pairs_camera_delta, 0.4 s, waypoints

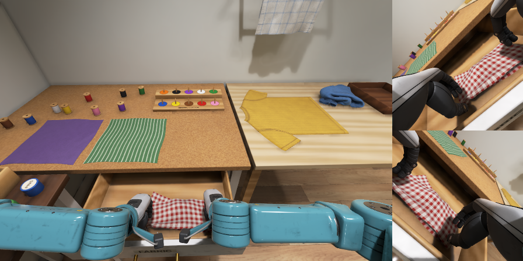R 42 257 513, 0 80 61, -4 -60 80, 26, tips 15 26 124, 21 67 125, 4 67 125. L -145 266 503, 0 79 61, 4 61 -79, 26, tips 15 -26 125, 21 -68 125, 4 -67 125. Base. Head 0 40. Camera 1261, 0 -76 -64

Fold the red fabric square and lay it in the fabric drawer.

R: position x=+0 y=-48 z=-18 rotation rx=+2.9 ry=-0.1 rz=+0.1 thumb thumb_x=+0 thumb_y=+0 thumb_z=+0 index index_x=+0 index_y=+0 index_z=+0 middle middle_x=+0 middle_y=+0 middle_z=+0 | L: position x=+0 y=-54 z=-10 rotation rx=+2.6 ry=+0.0 rz=+0.0 thumb thumb_x=+0 thumb_y=+0 thumb_z=+0 index index_x=+1 index_y=+0 index_z=+0 middle middle_x=+0 middle_y=+0 middle_z=+0 | base forward=+0 left=+0 turn_left=+0.0
